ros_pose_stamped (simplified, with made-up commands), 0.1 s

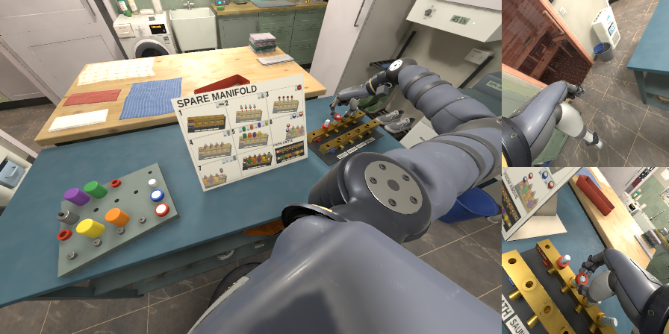R 260 -733 100, 1 0 -100, 99 15 1, 18, tips 15 30 124, 24 64 126, 6 62 125, -10 43 56, -22 42 51. L 297 558 239, 0 0 -100, -88 -48 0, 96, tips 15 12 123, 21 -106 124, 4 -106 125, -13 -107 122, -28 -104 102. Base. Head -45 52. Camera 102 -53 522, 43 -43 -79, -71 -70 0
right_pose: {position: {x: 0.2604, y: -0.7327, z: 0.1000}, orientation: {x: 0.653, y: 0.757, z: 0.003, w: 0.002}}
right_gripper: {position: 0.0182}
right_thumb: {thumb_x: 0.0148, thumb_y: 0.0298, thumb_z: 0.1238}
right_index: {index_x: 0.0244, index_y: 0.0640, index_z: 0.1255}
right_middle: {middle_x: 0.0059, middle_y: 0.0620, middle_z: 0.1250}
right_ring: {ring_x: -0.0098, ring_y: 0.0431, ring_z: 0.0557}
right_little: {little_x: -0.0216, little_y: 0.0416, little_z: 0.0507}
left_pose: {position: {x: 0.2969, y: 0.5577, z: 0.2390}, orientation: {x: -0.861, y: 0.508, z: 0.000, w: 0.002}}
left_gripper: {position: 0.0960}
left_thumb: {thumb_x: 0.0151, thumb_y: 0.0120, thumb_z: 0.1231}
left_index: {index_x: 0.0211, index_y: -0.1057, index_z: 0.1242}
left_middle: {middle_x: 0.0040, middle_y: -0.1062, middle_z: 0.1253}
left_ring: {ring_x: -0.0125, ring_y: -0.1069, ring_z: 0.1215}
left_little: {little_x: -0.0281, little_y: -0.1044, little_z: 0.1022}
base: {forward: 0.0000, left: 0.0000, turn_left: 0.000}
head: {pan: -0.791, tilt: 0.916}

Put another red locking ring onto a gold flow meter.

right_pose: {position: {x: 0.2604, y: -0.7320, z: 0.0959}, orientation: {x: 0.663, y: 0.748, z: 0.002, w: 0.002}}
right_gripper: {position: 0.0034}
right_thumb: {thumb_x: 0.0188, thumb_y: 0.0578, thumb_z: 0.1133}
right_index: {index_x: 0.0214, index_y: 0.0475, index_z: 0.1195}
right_middle: {middle_x: 0.0059, middle_y: 0.0505, middle_z: 0.1200}
right_ring: {ring_x: -0.0099, ring_y: 0.0432, ring_z: 0.0555}
right_little: {little_x: -0.0215, little_y: 0.0417, little_z: 0.0510}
left_pose: {position: {x: 0.2970, y: 0.5577, z: 0.2390}, orientation: {x: -0.861, y: 0.508, z: 0.000, w: 0.002}}
